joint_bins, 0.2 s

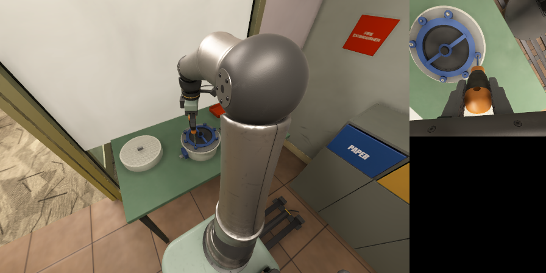R joints 31 7 19 108 -3 65 109, 452 -96 296, 0 0 -100, -87 50 0, 31. Torso joints 511. Base. Camera 1 110 723, 59 -34 -73, -50 -86 0

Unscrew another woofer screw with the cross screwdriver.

132 127 132 129 128 128 39 49 128 128 128 128
